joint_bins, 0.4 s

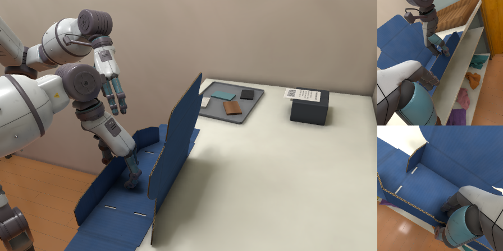R joints 81 -8 -87 87 47 -90 65, 478 356 848, -35 -19 -92, 82 42 -40, 46, tips 26 61 149, 30 129 154, 5 126 154. L joints -19 17 59 139 69 -85 -31, 254 500 909, 1 0 -100, -97 24 -1, 119, tips 21 14 152, 30 -130 154, 6 -130 154. Torso joints 497. Base. Camera 1113 106 1370, -65 54 -53, 66 75 -5

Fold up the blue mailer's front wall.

127 130 126 134 121 131 132 88 128 128 128 128 126 129 130 131 126 129 127 122 122 123 133 123 255 128 128 128 128 128 128 128 128 128 128 128 128 128
